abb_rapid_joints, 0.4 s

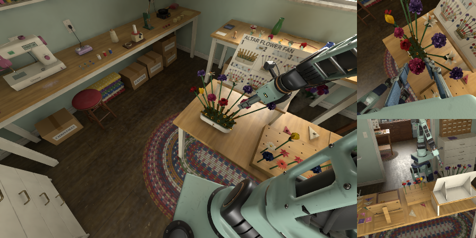R joints 28 6 16 125 29 36 -87, 469 -13 335, 33 24 -91, 78 -62 12, 51. Torso joints 443. Base. Camera -12 158 787, 54 18 -82, 32 -95 0
MoveAbsJ [28.3,5.6,15.8,125.4,28.9,36.2,-87.2], vmax, fine, tool0;
g_MoveTo 51.4;
Set_torso [442.6];
Set_base [0.0,0.0,0.0];

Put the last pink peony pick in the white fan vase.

MoveAbsJ [26.7,8.3,18.1,126.4,32.8,30.6,-91.5], vmax, fine, tool0;
g_MoveTo 41.8;
Set_base [0.1,0.0,0.0];
